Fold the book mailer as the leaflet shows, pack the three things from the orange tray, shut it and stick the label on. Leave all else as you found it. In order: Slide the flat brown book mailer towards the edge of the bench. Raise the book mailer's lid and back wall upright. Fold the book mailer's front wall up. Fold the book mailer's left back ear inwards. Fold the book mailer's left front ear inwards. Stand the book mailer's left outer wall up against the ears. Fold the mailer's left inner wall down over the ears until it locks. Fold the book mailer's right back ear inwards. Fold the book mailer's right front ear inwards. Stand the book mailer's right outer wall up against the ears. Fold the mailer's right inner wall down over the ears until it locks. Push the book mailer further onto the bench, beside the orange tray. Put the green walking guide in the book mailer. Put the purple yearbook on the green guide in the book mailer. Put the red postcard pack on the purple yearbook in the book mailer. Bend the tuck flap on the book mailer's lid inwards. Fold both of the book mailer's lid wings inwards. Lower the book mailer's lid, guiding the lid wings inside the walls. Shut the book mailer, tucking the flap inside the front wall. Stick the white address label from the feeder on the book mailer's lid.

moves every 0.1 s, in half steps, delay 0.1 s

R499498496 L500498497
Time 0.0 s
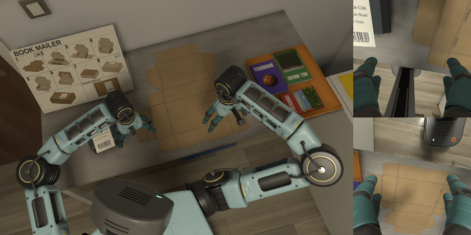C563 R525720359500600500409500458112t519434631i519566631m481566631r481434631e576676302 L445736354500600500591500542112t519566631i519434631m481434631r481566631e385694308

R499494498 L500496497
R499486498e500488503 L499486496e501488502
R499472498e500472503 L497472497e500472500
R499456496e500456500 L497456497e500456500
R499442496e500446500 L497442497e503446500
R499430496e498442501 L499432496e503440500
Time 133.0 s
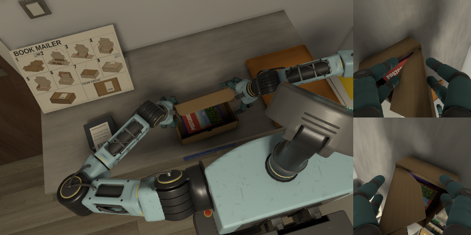C563 R537743390461587529545545423091t518446632i519554631m481560630r481438629e633675375 L478742377520587545502454589044t518530631i519470631m481469631r481535631e422688290

R506520479r500504502 Lr500490499
R502508490r500506502 L504510492
Rr500507502 Lr500489499
Rr500507501 Lm500502500r500490499
Rr500508501 L500502497498500501500r500489500
Rr500509501
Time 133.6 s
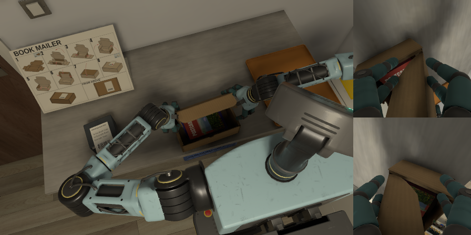C563 R539748386463590525546541421091t518446632i519554631m481554631r481440630e632677375 L479746373521589540502459591044t518530631i519470631m481468631r481533631e422689290

Rr500509502 Lm500503500r500488499
Rr500510502 Lr500488499
R500504497r500511502 Lm500504500r500487499
R500508497r500511502 L500500497498502501500
Rr500512502 L495484497491504502500
R502508496r500513502 L489464493481508502500m500504500r500487498
L490448488473508501500r500488498
Rr500513503 L495438481470506501500
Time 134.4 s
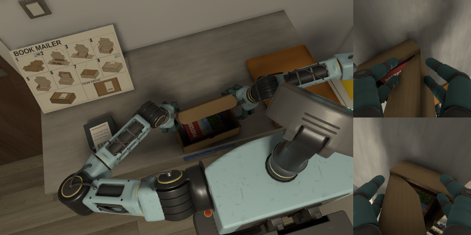C563 R539748386463590525546541421092t518446632i519554631m481554631r481443630e632677375 L478744373521591536503462593044t518530631i519470631m481469631r481527632e422689291

L504434473468504502500r500496499
Rm500500501r500514503 L510438468470502501500r500499499
Rr500514502 L515456462474502500500r500502499
Rr500515502 L517480458482502499500r500503500
L517506458m500500499r500504500
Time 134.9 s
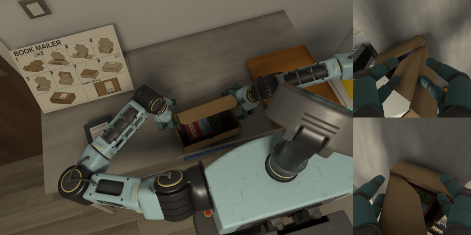C563 R539748386463590524546540421092t518446632i519554631m481554631r481444631e632677375 L478733368520596517506481598044t518530631i519470631m481471631r481523630e422687296

R503504497500498500500r500515502 L516526459498500501500r500503500
R507490489499494498500 L515536467503500500500
R512476480495490497500 L511540473m500499500r500500501
R518472462492490493500 L509538480503500500500
R523476445487492490500r500505500 L506538482503500500500
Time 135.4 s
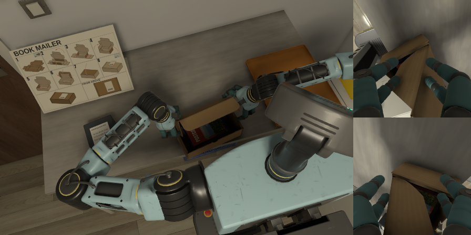C563 R539747385464591522549539422092t518446632i519554631m481555631r481453632e633676375 L480737361520597515506484598044t518530631i519470631m481470631r481531631e421686293

R521492434483496488500r500501500 L507538484
R520504432480498485500r500499500 L507536484m500499500r500496500
R512510449r500497500 L506526488
R509508470r500498500 Lr500495499
Rr500498500
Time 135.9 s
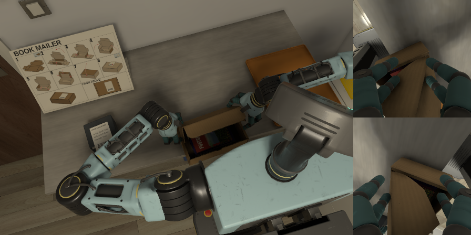C563 R543745373470595511554527420092t518446632i519554631m481554632r481451632e633674375 L481744358521597516506482598044t518530631i519470631m481469631r481533631e421687290

Rr500500499 Lr500494499
Rr500501500 Lm500500501r500494500
Rr500502500 Lr500493500
R502498499499500498500
R512496506497506493500 Lm500501500
R524492511494514487500
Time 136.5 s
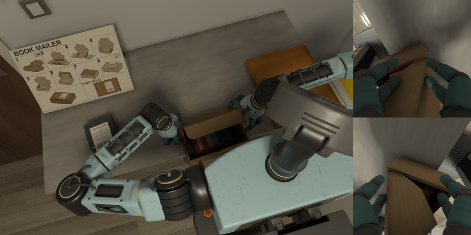C563 R543745372471595509554524420092t518446632i519554631m481554632r481446631e633674375 L481744358521597516506482598044t518530631i519470631m481469632r481532631e421687290

R534490516493520482500 Lr500492499
R540492514492524481500
R546508491485534479500r500499500e498488501 Lr500491499
R554526462481546477500r500498500e500504500
R555542437478558476500e496516501
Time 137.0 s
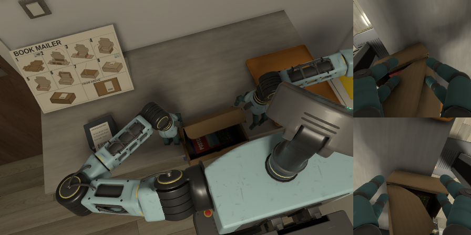C563 R551745373484599506542513410092t518446632i519554631m481554632r481448631e634672375 L481744358521597516506482598044t518530631i519470631m481469631r481532631e421687290

R550550426481566480500 Lr500491499
R538554420486574483500
R526554415493580488500
R513552415498582491500 Lr500491499
R503546415501584494500 Lm500502499
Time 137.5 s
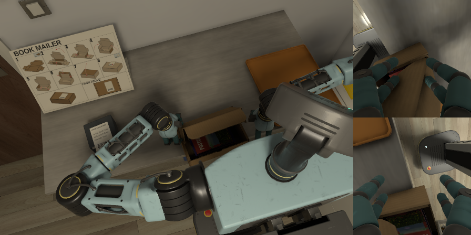C563 R559755358497600500496500400092t518446632i519554631m481554632r481446631e632678375 L481744358521597516506482598044t518530631i519470631m481469631r481531631e421687290

R490538421503584497500
R478528425504586502500
R468522428505586503500
R460518432505586506500
R436510436506582508500 Lm500501500
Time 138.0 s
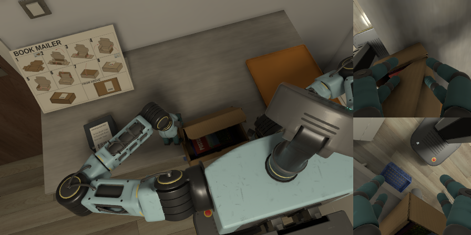C563 R556762344499600503441502419092t518446632i519554631m481554632r481446631e624691376 L481744358521597516506482598044t518530631i519470631m481470631r481530631e421687290

R410502439508580509500
R389494443508572509500
R380492448508564509500e365558470
R381490455508548509500
R387488465506532508500
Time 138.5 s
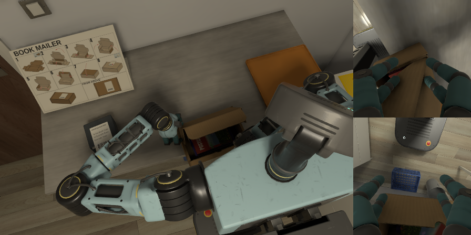C563 R537763333498600509409502458092t518446632i519554631m481554632r481446631e603706372 L481744358520597516506482598044t518530631i519470631m481470631r481530631e421687290

R402490481505520506500
R419492496504510505500
R448494503 Lm500501500
R475496505503502503500 Lm500501501r500493500
hold
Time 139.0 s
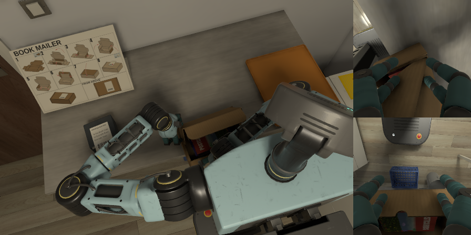C563 R519761330497599513405501470092t518446632i519554631m481554632r481446631e584709367 L481745358521597516506482598044t518530631i519470631m481470631r481530631e421687290

R500500500 Lm500500501r500494500
hold
hold
R501500507500496500500
R501500517500494500500 L502502499m500500499r500495499
R497500525 L498502510
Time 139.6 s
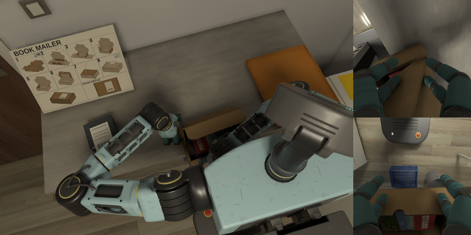C563 R519761331496599513405500470092t518446632i519554631m481554632r481446631e583709367 L481744358521597516506482598044t518530631i519470631m481470632r481530632e421687290

R494498533 L495502525498502501500
R485498545501502502500 L488502546500504500500
R481500562504504502500 L482500564500506500500r500497499
R477500573507506502500m500500499 L479500576500506500500
R476500579507506502500 L479500579501506502500e516516554
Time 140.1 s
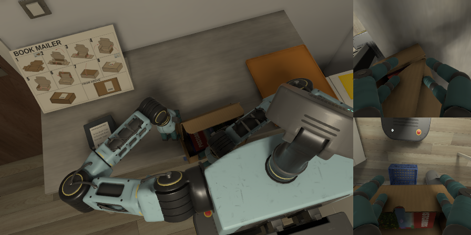C563 R517761338496599513405500468092t518446632i519554631m481554632r481446631e585707369 L479745363521597515508483598044t518530631i519470631m481469631r481528631e422690294

R476500579507508502500 L480500580501506502500r500498500
R478500577508508504500 L480500580501506502500
R478500577508508504500m500501500 L479500579501506502500r500498500
R478500574508508504500 L479500576501506502500r500498500
R482498566 L483498568
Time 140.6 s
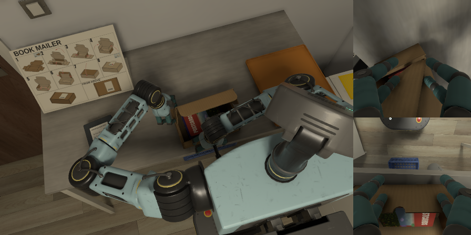C563 R512762353496598518404501472092t518446632i519554631m481554631r481446631e585704371 L475745380522597514512483598044t518530631i519470631m481470631r481530631e426693305

R486498553 L487496554503500500500
R492498535m500499500 L494488531511494501500r500497500
L502478509523488500500
L508470494533484499500
R506496501 L510464487537484498500
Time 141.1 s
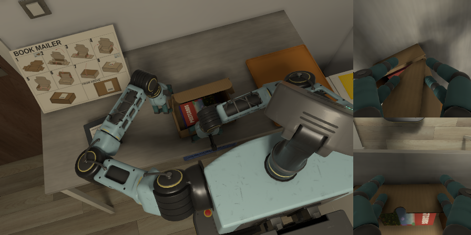C563 R509762363495598520404501474092t518446632i519554631m481555631r481446631e585702372 L472744390522596519511478597044t518530631i519470631m481470631r481531631e428694310

R525492490 L513462484539486497500
R550484482504498502500t500505500i500495500m500493501r500506500 L512462483540492498500m500499500
R588472485504478499500t500511500i500489500m500487501r500512500e574480525 L513464481540496498500
R614460495505456496500t500511500i500489500m500487500e605460534 L512464480540498498500
R627454510505438493500t500510500i500489500m500489500r500511500e622444533 L510472484530498499500
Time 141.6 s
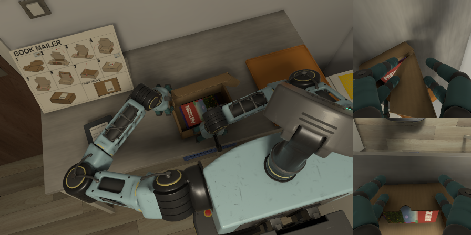C563 R515760361494598521404500471082t518451632i519550631m481549631r481451631e591702374 L473737388520587545502454589044t518530631i519470631m481469631r481530631e423690297

R627454523507428489500t500511500i500489500m500489500r500511500
R617458536508424488500t500511500i500489500m500489500r500512500 Lm500501500
R607462550510422487500t500502499i500496499m500495499r500505499
R602464556511420486500t500514497i500478495m500478495r500522495 Lm500502500r500499499
R598464560513420487500t500505499i500494499m500494499r500506499
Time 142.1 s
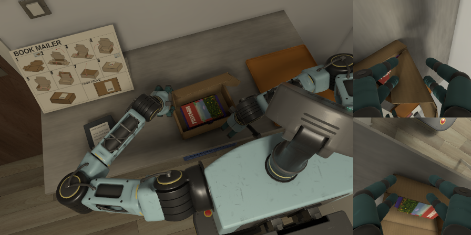C563 R538751366489597522428507431052t518467631i519535631m481533631r481466631e617690378 L474733386520580556501442582044t518530631i519470631m481468631r481529631e421687291

R586464564516422487500t500517496i500477494m500477494r500523494 Lm500503501r500500499
R568464574520424489500t500496501i500506502m500508502r500493502 Lr500501500
R542464584526426491500
R521464596532428492500m500513503
R508462605536428494500
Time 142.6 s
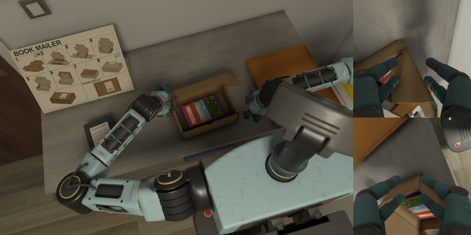C563 R554744380483595526474521406036t518473630i519525630m481524630r481476630e638678372 L474733386520580556501442582044t518530631i519470631m481469632r481530631e421687291

R502462607539430497500 Lm500502499
R496462603540434498500
R493462599538440500500e517480489 Lr500500501
R482462586537452504500e509482495
R477462573532462508500
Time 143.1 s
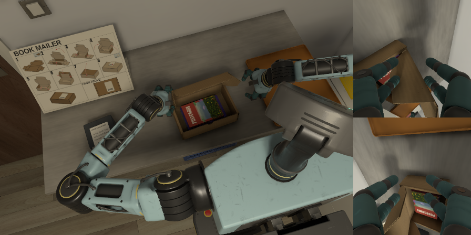C563 R554737401471588538520544412044t518470631i519530631m481530631r481470631e644673368 L474733386520580556501442582044t518530631i519470631m481470631r481531631e421687291

R479472548523476507500 Lr500499500
hold
hold
hold
R502498499 Lm500500499
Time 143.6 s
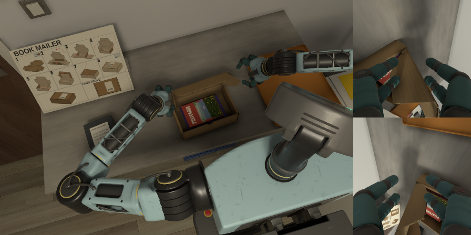C563 R550732411461581544532557424044t518470631i519530631m481530631r481470631e644671368 L474733386520580556501442582044t518530631i519470631m481470631r481531632e421688291

hold
hold
Lr500498499
L503498497m500500501
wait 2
L502498496
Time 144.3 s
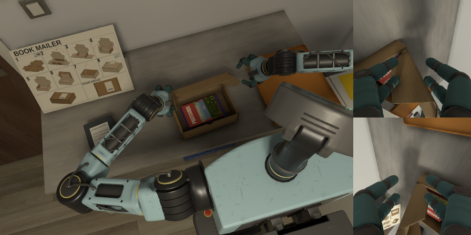C563 R550732411461581544532557425044t518470631i519530631m481530631r481470631e644671368 L474733386520580556501442582044t518530631i519470631m481469631r481530631e421688291

R498494510501496502500
R493486529500490500500
R481482534500484500500
R466484525500480500500 Lr500499500
R456492502501478502500 Lr500499500
R452498479501478502500 Lr500500501
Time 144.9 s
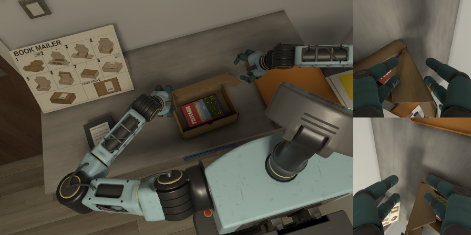C563 R547730416458581541538557427044t518470631i519530631m481530631r481470631e642670370 L474733386520580556501442582044t518530631i519470631m481469631r481530631e421687291

R455504464501480502500 Lr500500501
R459508459500484500500 Lr500499500
R463510461500488500500 L507494499500496500500r500500499
R468510464m500501500 L514488501500488500500
R478510466 L517490499500484500500m500501499
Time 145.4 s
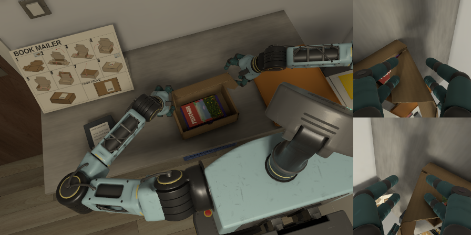C563 R538731411453581536547557433044t518470631i519530631m481530631r481470631e637671373 L475733386520580556501442582044t518530631i519470631m481469631r481530631e421688291

R489514468 L517498489
R499518470m500502500 L515510480
R504522471 L514518476
R509524472m500502500 L511524476m500501500
R508526475 L511528476
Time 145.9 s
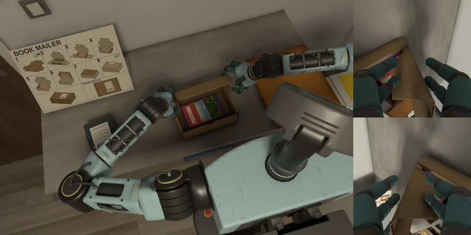C563 R536734405452581535547557433044t518470631i519530631m481530631r481470631e636673374 L477734384516580557496442582044t518530631i519470631m481470631r481531631e422689292

R508530478 L510530477
R506530479 L508530481r500499500
R505530483 L507530484r500499500
R504532486 L506532485m500499501r500498501
R504528489 L504528489
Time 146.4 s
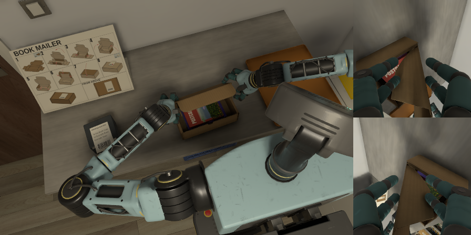C563 R537740401452580535547557433044t518470631i519530631m481531631r481469631e637676373 L479739380516580558495442582044t518530631i519470631m481471631r481532631e422690289

Lm500499501
Rm500499500 Lm500499500r500497500
Rr500501500 Lr500497500
Lr500496500
Rr500502500
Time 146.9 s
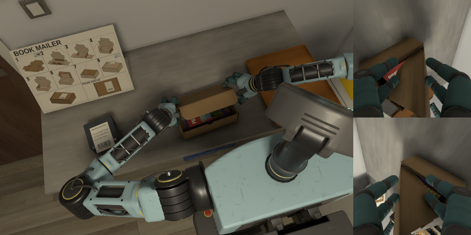C563 R537743400452581535547557433044t518470631i519530631m481531631r481468631e637677373 L479743379516580557495442582044t518530631i519470631m481469631r481532632e422690289

hold
R503502495495498497500t500488500i500512500m500512500r500489500 L502502496494502499500r500496499
R507506484486494489500t500476500i500524500m500527499r500474499 L502504493484508500500
R513510474478490482500m500530498r500474499 L504508489476514499500
R515514467474490480500i500514499m500525496r500485499e482476512 L504510486472518500500r500495499
R516514466474492480500m500506499r500496499 L506514482469518500500
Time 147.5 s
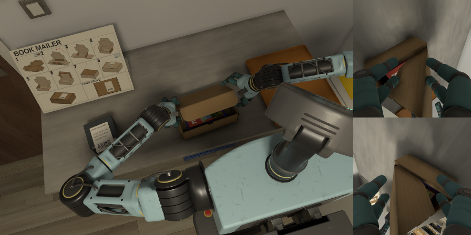C563 R538745397456586527553549431087t518448631i519551632m481556631r481446631e636676373 L479744378518585550499449586044t518530631i519470631m481469631r481533631e422690290

R518518468474494480500m500496501r500501500 L508518478469516500500r500493499
R514514473478496482500m500492502 L509518480473514501500m500501500
hold
L505506491r500493499
R503500495
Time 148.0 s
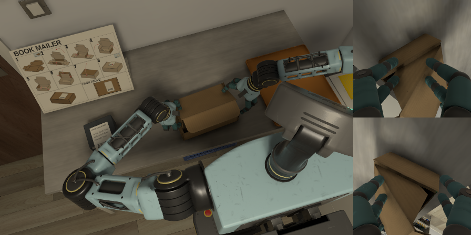C563 R541748392466593512560532427092t518446631i519554631m481555631r481446631e633673375 L480747375522592533508464593044t518530631i519470631m481469631r481531631e423692294

Lm500501500
Lr500493500
hold
R509488485503506497500
R523470461510518490500
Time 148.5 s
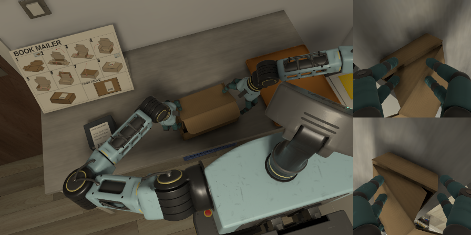C563 R541748392466593512560531426092t518446631i519554631m481554631r481446631e632673376 L480747375522592532508465593044t518530631i519470631m481469631r481531631e423692295

R535452441516528485500
R542442428520534481500
R522446428519534482500
R481460435514532486500
R439476444508528491500
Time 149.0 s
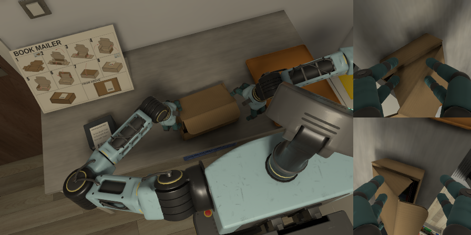C563 R547739380479594527549534419092t518446631i519554631m481554631r481446631e633670376 L480747374522592532508465593044t518530631i519470631m481469631r481530631e423692295

R406488448503524495500
R398498451502520499500
R406510458500518500500
R423520465500514500500 L490490498
R436528472500512500500e412520499 L470472498r500495499
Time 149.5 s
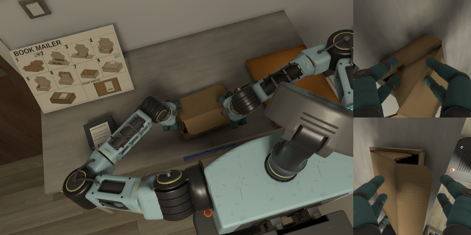C563 R530738372488594532537534413092t518446631i519554631m481554631r481446631e608671383 L480747375522592532508465593044t518530631i519470631m481469631r481530631e423692295

R450532479501508502500e432520496 L457460520498494504500r500496499
R464536488e455520495 L454458555495484509500
R481532495e476518496 L461462591491474515500r500503500
R493522498e490514498 L468466616488466520500r500504501
R500512500498500501500t500501501r500502501e496508498 L472470628488462523500r500504501
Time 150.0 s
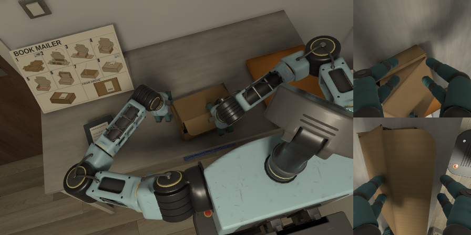C563 R521744369489594533532535412093t518445631i519554631m481554631r481445631e595675382 L472740383515594531501469595044t518530631i519470631m481470631r481527630e424691299

Re500502500 L473470632489462524500
Rt500502501r500503501 L486490619488464520500r500502500
L508526599486468514500
L532556577485472507500
L549570558486476501500
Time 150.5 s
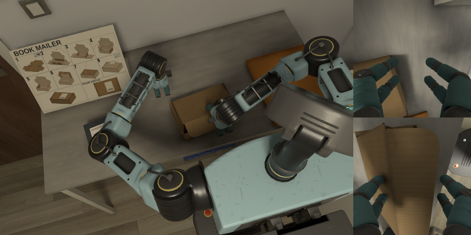C563 R520745369489594533532535412092t518445631i519554631m481554631r481445631e594676382 L468740407497598522482478596044t518530631i519470631m481470631r481530631e436694324

L564566541489480499500
Rt500502500r500503500 L571556525492482499500
L570546513494484499500
L559538503497488500500
L547532495
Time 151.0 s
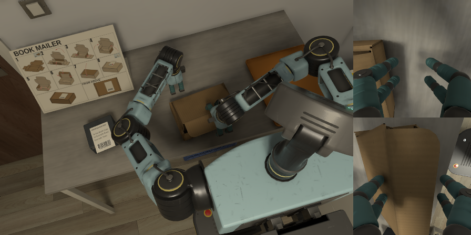C563 R521745369489594533532535412092t518446631i519554631m481554631r481446631e594676382 L480752414496599513469486594044t518530631i519470631m481470631r481531631e451697336

Rt501502500 L535528489500496500500
R499500506 L524522488
R494502521
R488502536501500502500t500501500
R485502545504500502500
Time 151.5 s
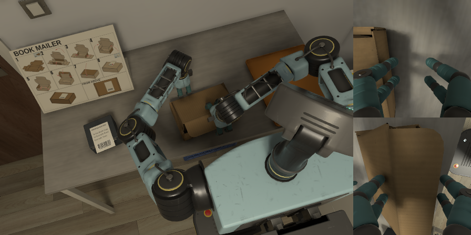C563 R520745371489594532532534412091t519447631i519554631m481554631r481447631e594676382 L486757413495599513467487593044t518530631i519470631m481470631r481531631e455700337

R482502548t499499500r500499500 L502500499
R482502548500500500500
R482504551493500498500r500499500
R482508551489500496500 Lm500499500
R485510545486502496500i500498501
